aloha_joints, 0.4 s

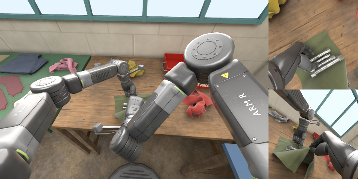R joints 103 -8 -122 125 -142 115 -35, 377 25 941, 54 -7 -84, 83 -11 55, 0, tips 14 41 125, 21 51 126, 4 50 126, -13 47 121, -27 49 109. L joints 75 20 -85 66 93 -77 52, 482 30 834, -70 -29 -65, -69 8 72, 19, tips 15 -23 124, 15 -71 125, 6 -43 75, -10 -40 66, -21 -39 60. Torso joints 290. Base. Head 4 46. Camera 94 7 1378, 66 5 -75, 7 -100 0
[1.313, 0.343, -1.490, 1.158, 1.632, -1.336, 0.901, 0.20, 0.015, -0.023, 0.124, 0.015, -0.071, 0.125, 0.006, -0.043, 0.075, -0.010, -0.040, 0.066, -0.021, -0.039, 0.060, 1.804, -0.147, -2.132, 2.186, -2.470, 2.010, -0.606, 0.00, 0.014, 0.041, 0.125, 0.021, 0.051, 0.126, 0.004, 0.050, 0.126, -0.013, 0.047, 0.121, -0.027, 0.049, 0.109, 0.290, 0.000, 0.000, 0.000, 0.070, 0.804]

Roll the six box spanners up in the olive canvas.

[1.310, 0.382, -1.490, 1.247, 1.621, -1.332, 0.952, 0.27, 0.015, -0.019, 0.124, 0.015, -0.075, 0.125, 0.006, -0.043, 0.075, -0.010, -0.040, 0.066, -0.021, -0.039, 0.059, 1.803, -0.147, -2.132, 2.188, -2.470, 2.012, -0.606, 0.00, 0.018, 0.067, 0.114, 0.020, 0.037, 0.120, 0.005, 0.042, 0.122, -0.013, 0.047, 0.121, -0.027, 0.049, 0.109, 0.290, 0.000, 0.000, 0.000, 0.072, 0.804]
